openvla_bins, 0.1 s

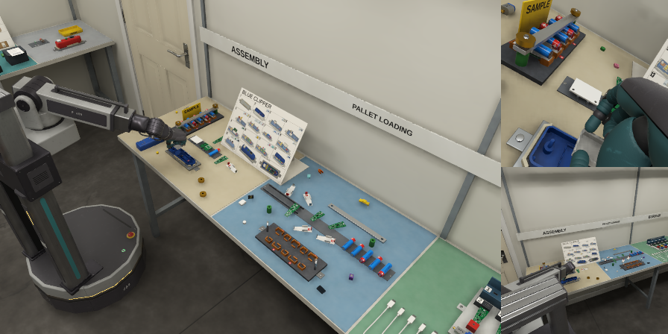R -357 -105 1976, -11 62 77, 75 -46 48, 6, tips 17 28 104, 18 66 105, 7 33 76, -8 29 68, -17 31 61. Base. Camera 2065, -1 -76 -65

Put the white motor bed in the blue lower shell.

128 128 128 128 128 128 0 128 128 128 128 128 128 128 128 128 128 128 128 128 128 128 128 128 128
